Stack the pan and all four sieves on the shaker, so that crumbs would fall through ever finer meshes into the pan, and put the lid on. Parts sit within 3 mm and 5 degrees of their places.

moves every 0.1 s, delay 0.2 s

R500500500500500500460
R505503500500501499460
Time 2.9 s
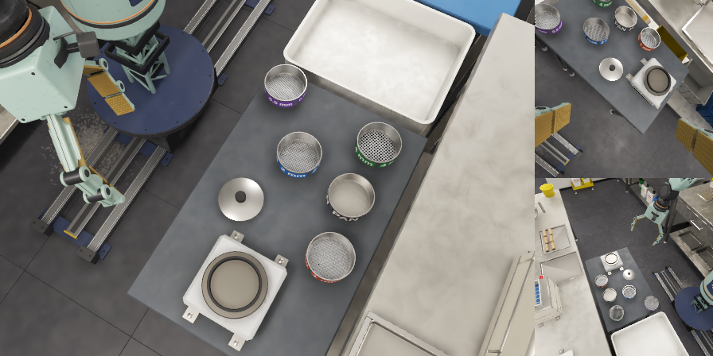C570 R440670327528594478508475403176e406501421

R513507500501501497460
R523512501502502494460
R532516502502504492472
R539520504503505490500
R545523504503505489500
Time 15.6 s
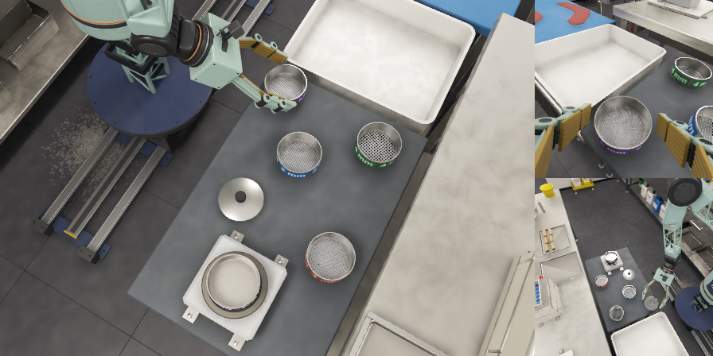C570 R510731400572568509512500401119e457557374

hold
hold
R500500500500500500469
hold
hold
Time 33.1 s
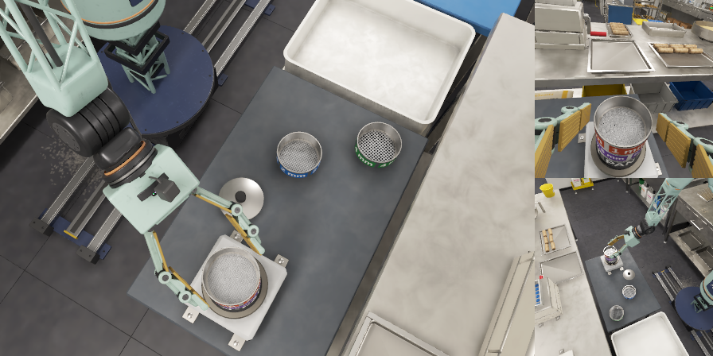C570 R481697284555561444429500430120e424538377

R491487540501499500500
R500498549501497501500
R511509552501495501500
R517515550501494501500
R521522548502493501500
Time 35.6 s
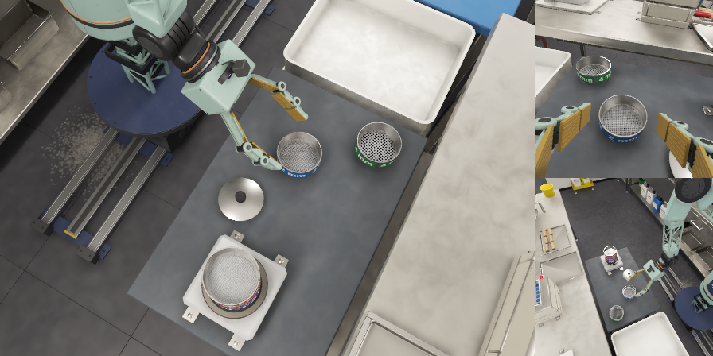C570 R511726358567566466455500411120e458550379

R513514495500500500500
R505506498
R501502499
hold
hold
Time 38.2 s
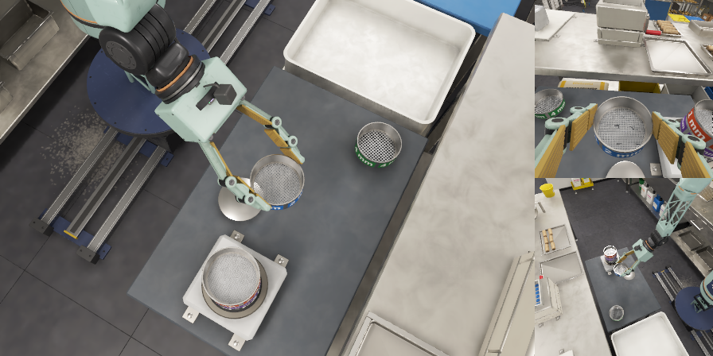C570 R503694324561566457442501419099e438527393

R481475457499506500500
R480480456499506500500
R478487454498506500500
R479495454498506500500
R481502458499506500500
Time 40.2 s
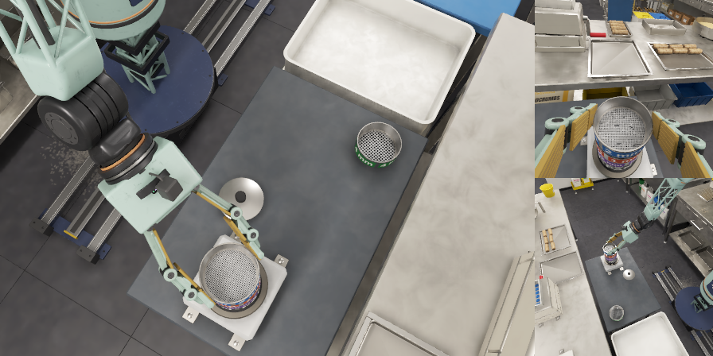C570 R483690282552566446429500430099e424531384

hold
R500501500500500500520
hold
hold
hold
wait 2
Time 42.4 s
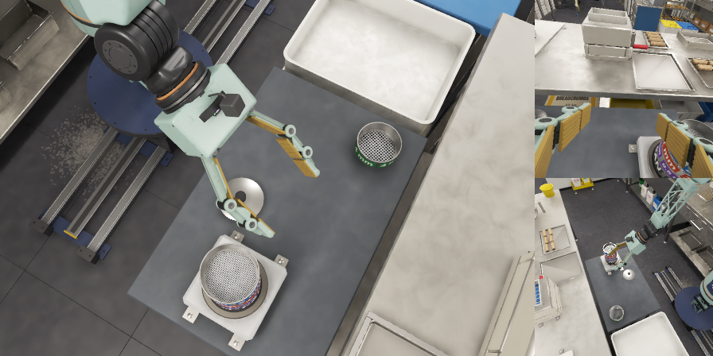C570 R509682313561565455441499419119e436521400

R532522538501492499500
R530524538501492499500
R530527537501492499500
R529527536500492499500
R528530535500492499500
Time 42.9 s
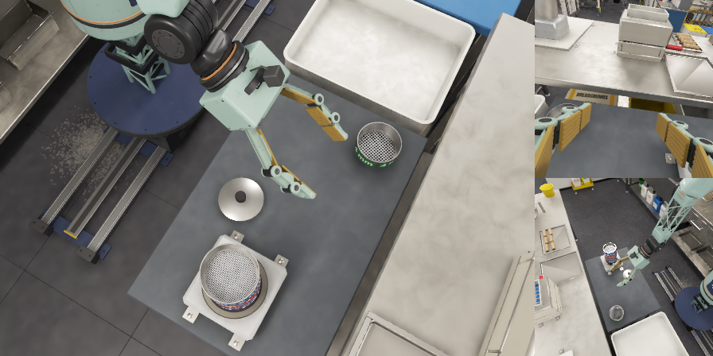C570 R526693334566565463452499412119e450526399

R527531534501493499500
R527531533501493499500
R526532532501493499500
R523530529500493499500
R520525525500494499500
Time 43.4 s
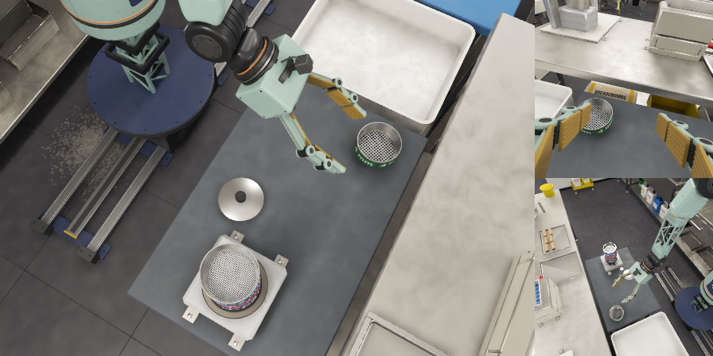C570 R541708352571564471463499407119e466538396

R515519518501496499500
R510513513501497500500
R505506506
hold
R499500500
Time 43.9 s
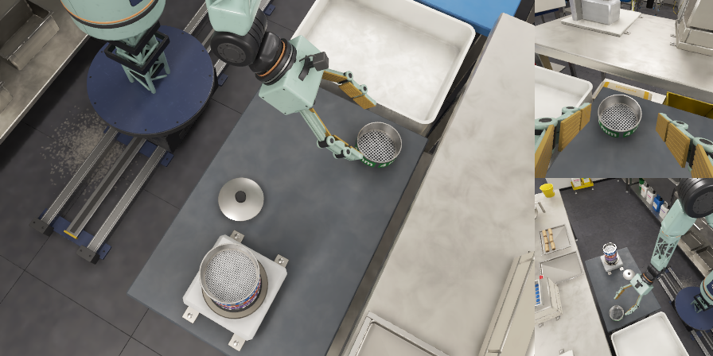C570 R550720363574564477471500404119e478549394

hold
R502502500
R509509498
R517517495
R523522494
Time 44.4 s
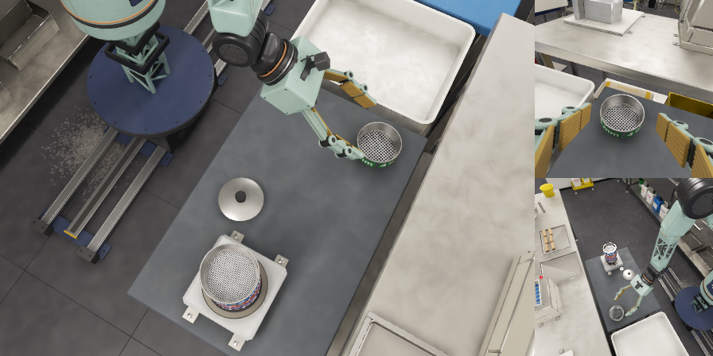C570 R551721364574564478471500404119e479549394

R523522495
R519519496
R513513497
R507505498
R502502500
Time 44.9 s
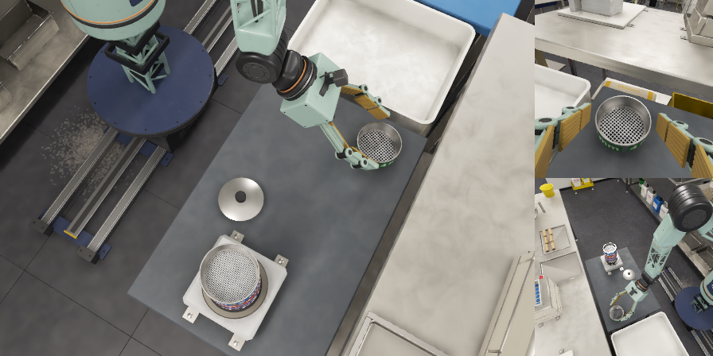C570 R561731361574564479472500404119e487560392

hold
hold
R500500500500500500469
hold
hold
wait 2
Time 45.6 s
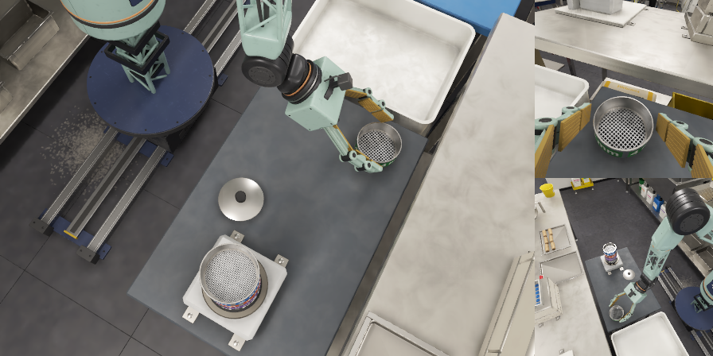C570 R563733361574564478472500404119e489562392

hold
hold
hold
R500498500
R499491499
R497481497
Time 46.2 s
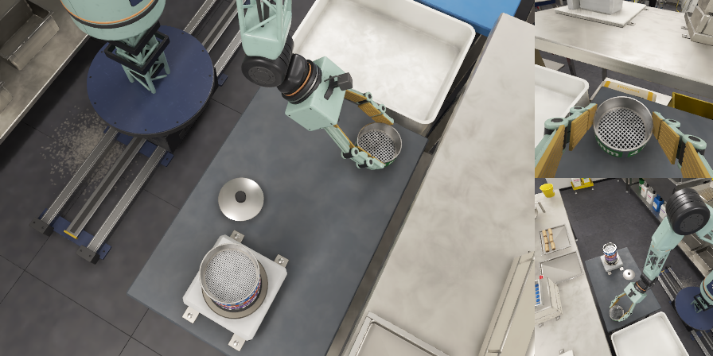C570 R563733361574564478472500404100e489562392

R490473490500502500500
R482468482500503500500
R475466475500505500500
R470466470500505500500
R468467468500506500500
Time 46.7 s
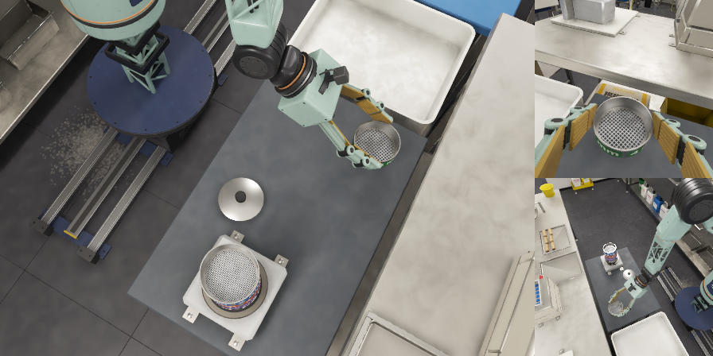C570 R558721356573564475468500405100e482552394

R467468467500506500500
R467469467500507500500
R468470466500507500500
R467470466499507500500
R467470467499507501500
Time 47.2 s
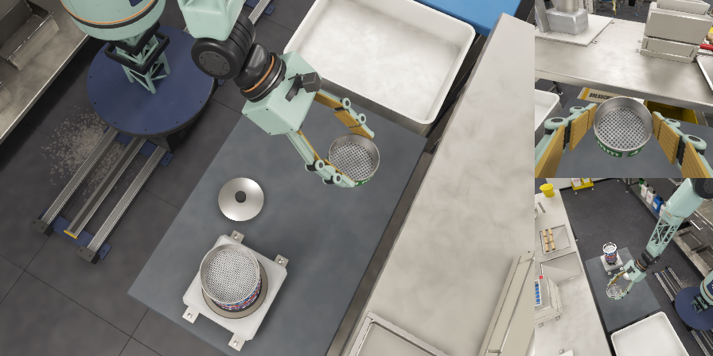C570 R540704339570564468458501409100e464538394

R467470467500507501500
R467469466500507500500
R467470466499507500500
R467472466499507500500
R466474465499507500500
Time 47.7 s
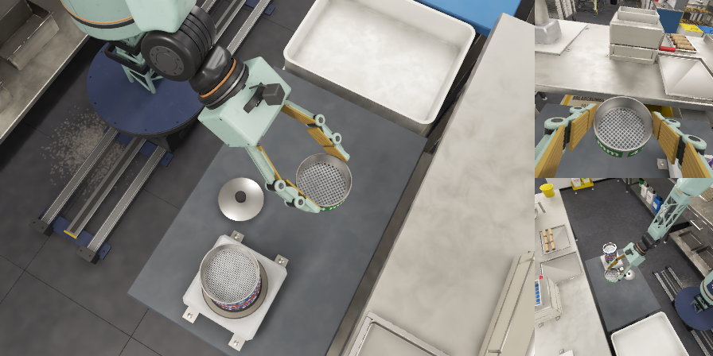C570 R523688321566564461448501414100e446527397

R465477464499507500500
R464480463499508500500
R462483462499508500500
R461489461499508501500
R462495461499508501500
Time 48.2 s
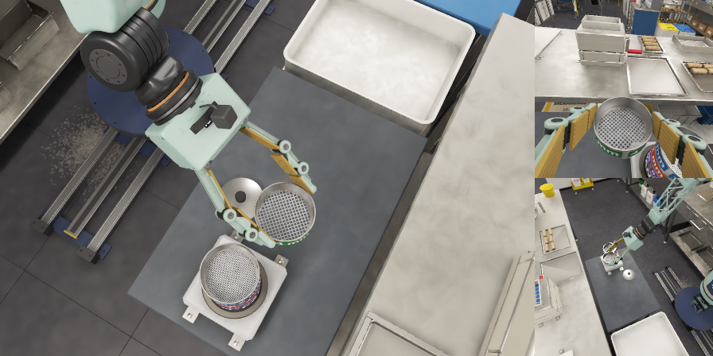C570 R504676303561564453438501421100e432520399

R466500465499507500500
R470504470499506500500
R478504477499505500500
R485503485
R492502493
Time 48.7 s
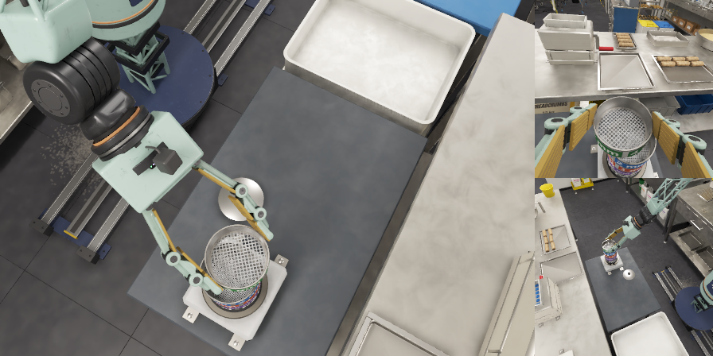C570 R486675285556564447431501428100e423522394

R498501497
hold
R501500500500501501500
hold
R500499501
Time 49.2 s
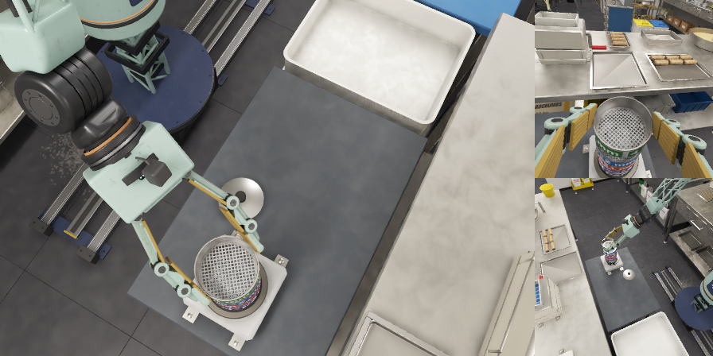C570 R483676282554564446429500430100e421523392

hold
hold
R500505500
R499510500
R500512500
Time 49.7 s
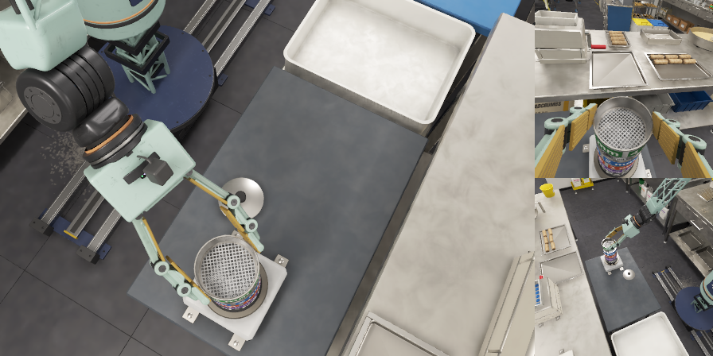C570 R483676282553564445429500430100e421523392

R500511500
R500508500
R499507500500500500500
hold
hold
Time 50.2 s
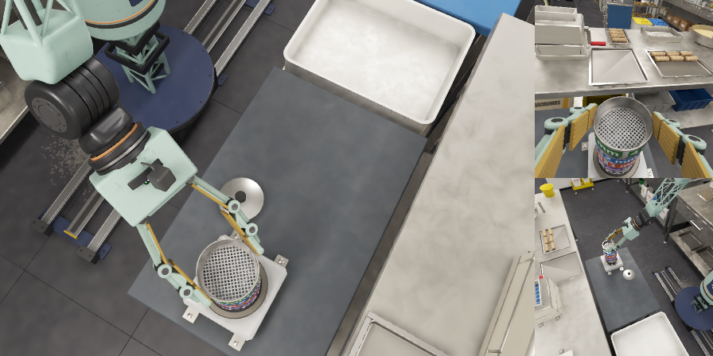C570 R483681282554564445429500430100e422526389

hold
hold
R501501500500500500514
hold
hold
R500500500
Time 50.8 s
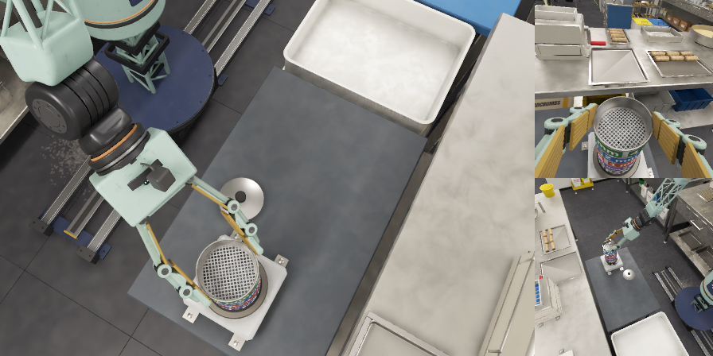C570 R483682282554564445429500430102e422527388

hold
hold
R496498504
R489495510500501500500
R482493519
R477495528500501500500
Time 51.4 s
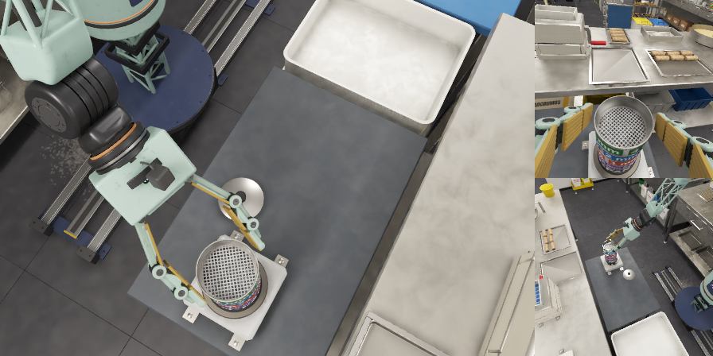C570 R482681283554564445429500430114e422526388

R477503537
R481514545
R487526547501498501500
R494534547502497501500
R500539544502496501500
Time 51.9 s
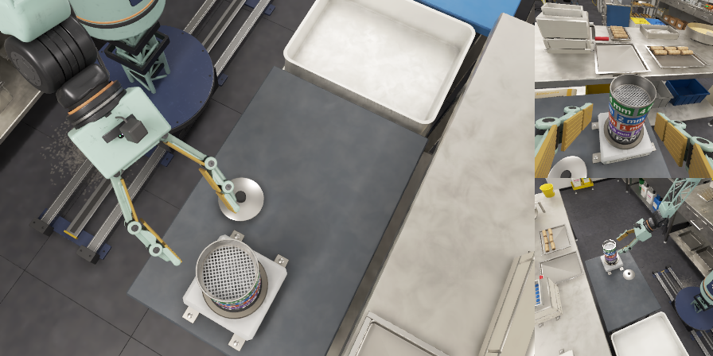C570 R471683301553564444427499431114e417520394

R504542543502495501500
R506543541502495501500
R507543540502495500500
R507540538502495500500
R505536533501496500500
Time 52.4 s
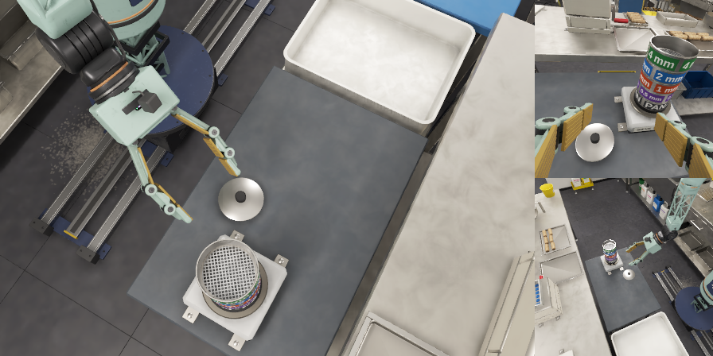C570 R471701322555565447431499427114e421530384

R504529527501496500500
R503521519501497500500
R502513512
hold
hold
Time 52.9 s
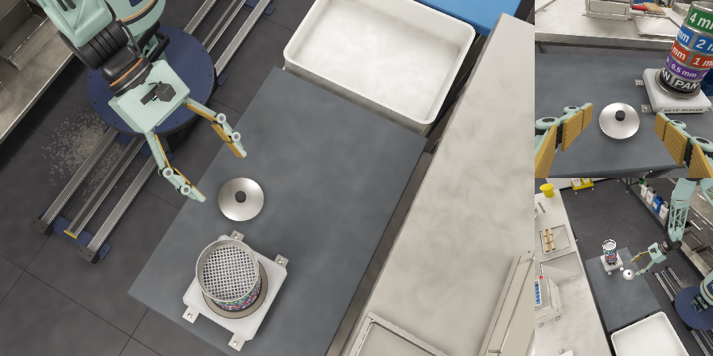C570 R474719338558565451436499423114e427545372

hold
hold
R507509494501499500460
R514518489500499500460
R519524485500500500460
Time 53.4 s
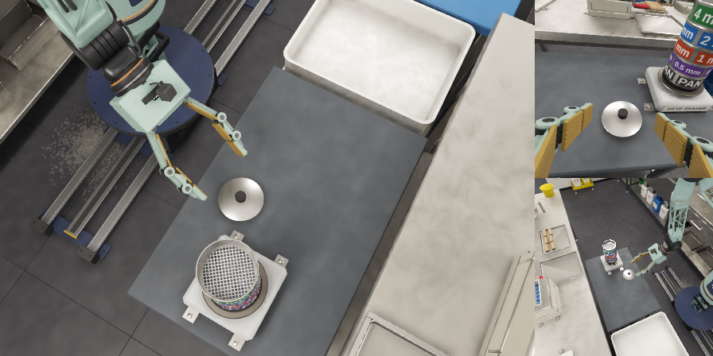C570 R475720339558566452436500423114e427546371

R518522486500501500460
R514517488500501501465
R510513491
R506506496
R502502499500500500500
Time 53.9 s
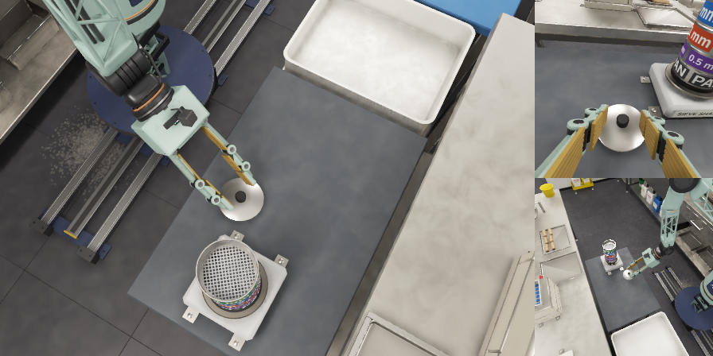C570 R483731332558566453437500423055e435556365

hold
hold
R500501500500500500460
R500500500500500500460
R500500500500500500460
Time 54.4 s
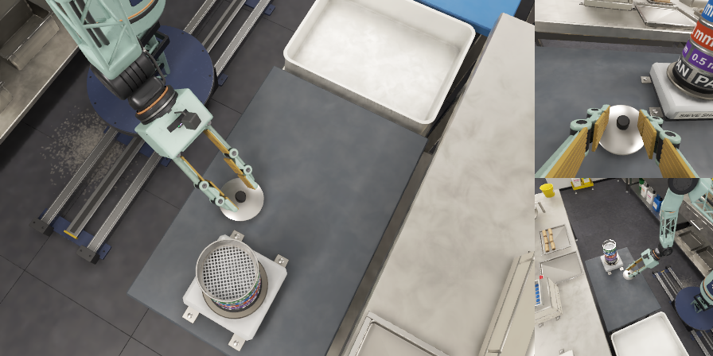C570 R484731331558566453437500423054e437557365

hold
hold
hold
R500499499
R500490499
R500479499
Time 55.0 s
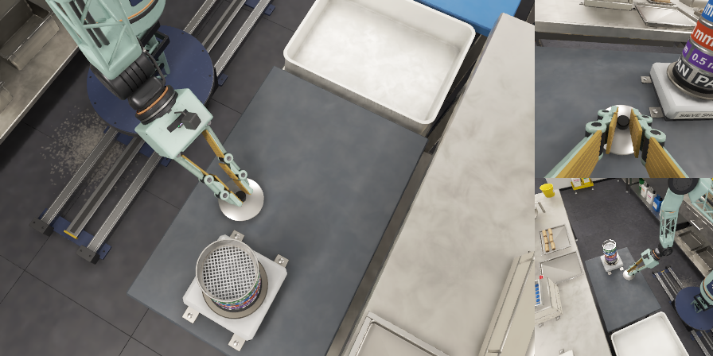C570 R484731331558566453437500423022e437557365

R500467498
R500458494
R500450491500501500500
R499445489
R500444489500501500500
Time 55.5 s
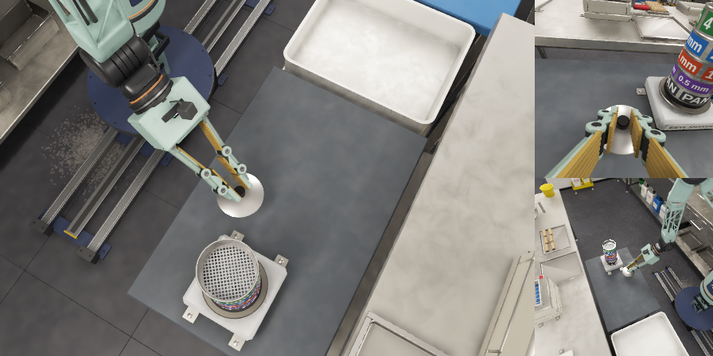C570 R484717329558566453436500423022e434545373

R500444488
R500444488
R500446486499501500500
R500447481499502499500
R500449475499502499500
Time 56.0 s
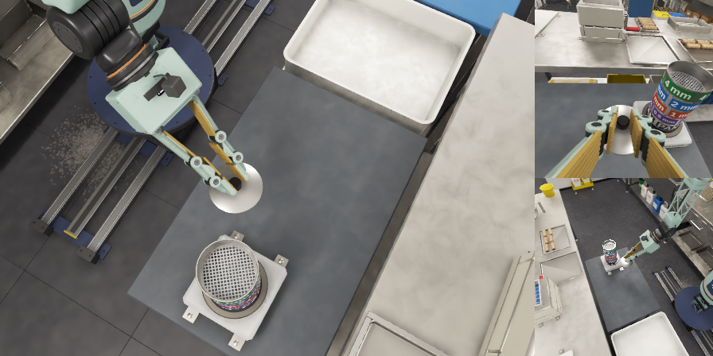C570 R484687323557567452435500424022e425520396

R499456466500502500500
R499464459499503500500
R499478450499504499500
R498489447498504499500
R499500450498504499500
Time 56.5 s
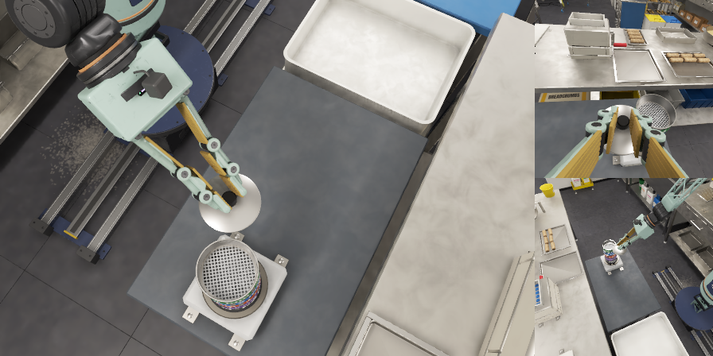C570 R483665306555568451433500426022e419509411

R499505458498504499500
R500506469
R500506479
R500503489
hold
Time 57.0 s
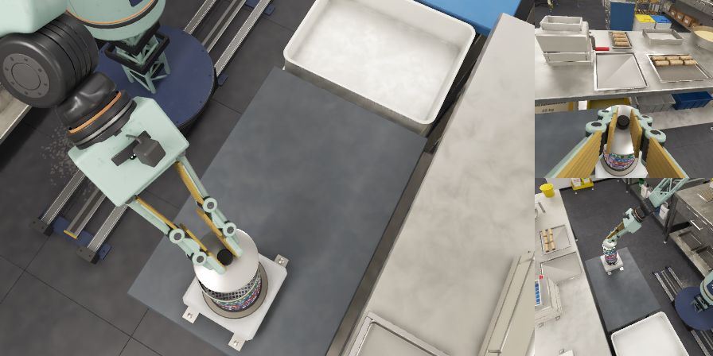C570 R482665285553567448430501429022e419516401

hold
hold
R500500500500501500500
R500500500
R500503501500500500500
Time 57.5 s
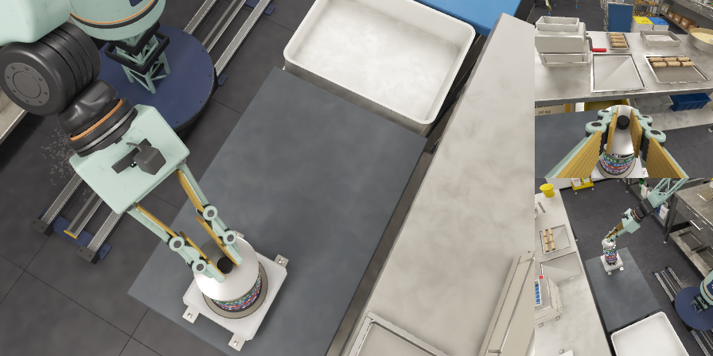C570 R482666283552567447429500430022e419517399

R500508501
R500511500
R500511500
R500510500
R500508500
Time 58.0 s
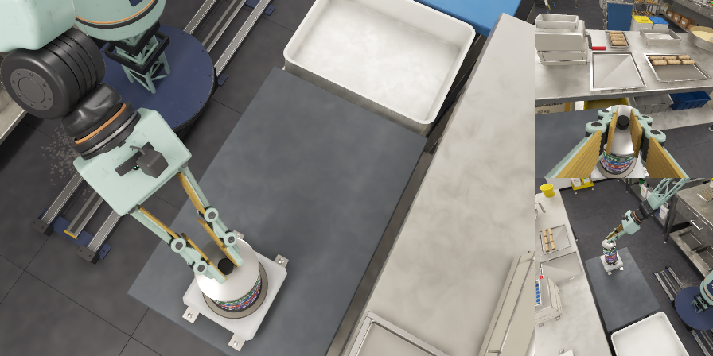C570 R482669283552567447429500430022e420518397

R500506500
hold
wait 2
R500501500500500500540
R500501500500500500540
R500500500500500500540
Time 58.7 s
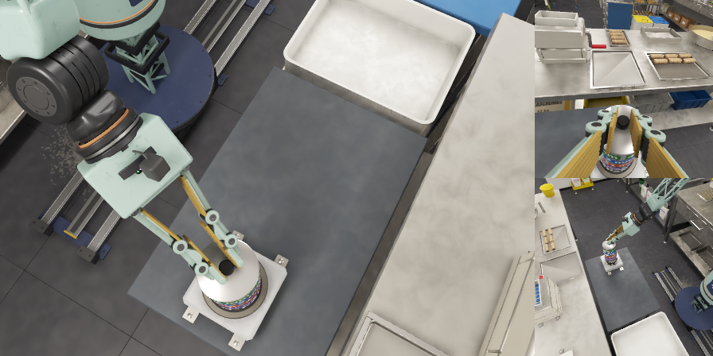C570 R482672283552566447429500430022e421520395

R500500500500500500540
R500499500500500500540
R500499500500500500540
R496493504500500500540
R491487509500500500536
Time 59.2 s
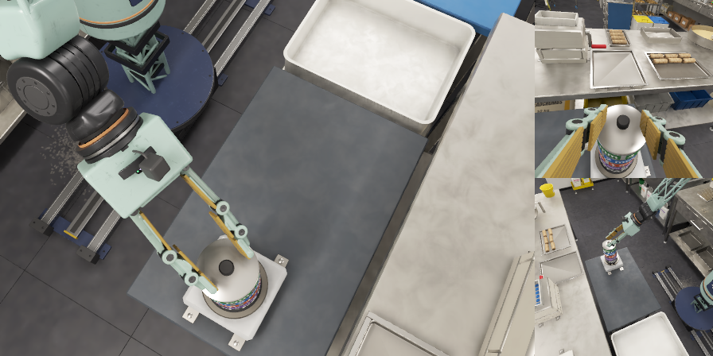C570 R482672283552566447429500430062e421520395

R486480514
R482475518
R479470522
R478467523
R479470521
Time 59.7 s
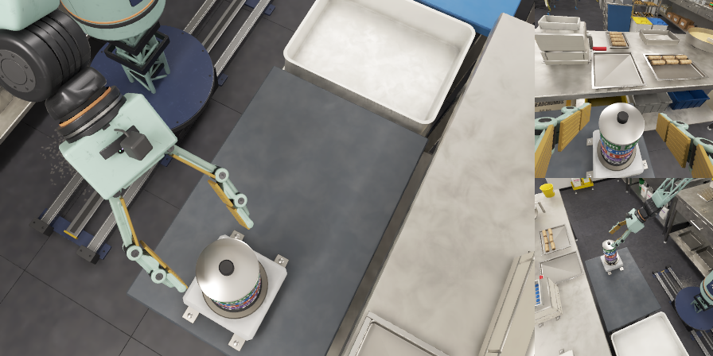C570 R477664288552566446428500430120e416514403

R482475519
R487481514
R491488509
R495494504
hold
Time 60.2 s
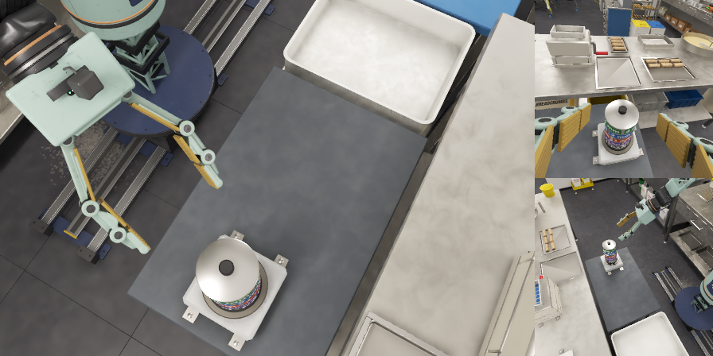C570 R467650299552566446428500430120e409503419

hold
R501500500
hold
hold
hold
